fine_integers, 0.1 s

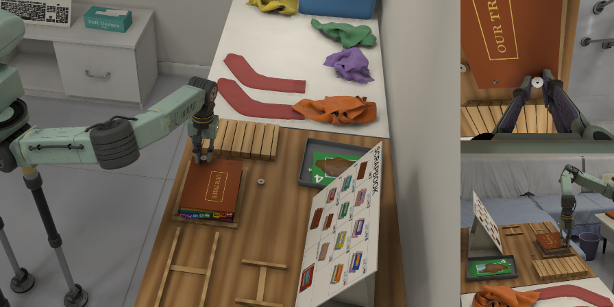R 624 332 74, 0 0 -100, -98 -17 0, 19. Base. Camera 1116 -771 1191, -25 69 -68, 93 36 1
62435,33177,7448,-24050,20187,36,1942,0,0,0

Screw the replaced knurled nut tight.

62434,33181,7549,-24063,20184,18,2960,13,16,2
